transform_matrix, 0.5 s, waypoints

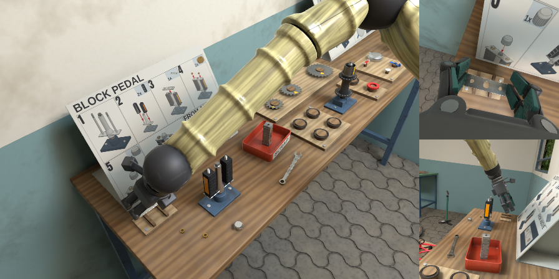R 872 -82 66, 49 -23 -84, -41 -91 1, 83. Camera 525 294 667, 31 -68 -66, -93 -37 -6
matrix: 0.768 -0.413 0.490 0.872 -0.345 -0.911 -0.228 -0.082 0.540 0.006 -0.842 0.066; gripper: 0.083

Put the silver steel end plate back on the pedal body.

matrix: 0.771 -0.406 0.491 0.815 -0.338 -0.914 -0.224 -0.126 0.540 0.007 -0.842 0.176; gripper: 0.073
